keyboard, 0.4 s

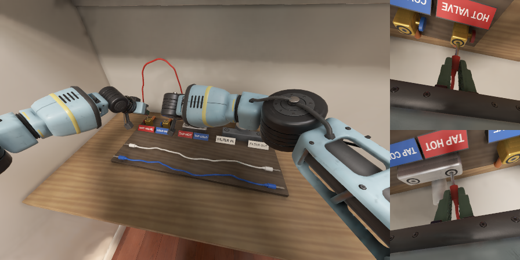R -42 368 511, 14 71 69, -98 1 19, 13. L -253 369 556, 15 71 69, -98 0 21, 14. Base. Head -3 41. Camera 481, 0 66 75, 100 0 0

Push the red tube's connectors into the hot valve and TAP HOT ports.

R> f6 x13 L> f6 x14
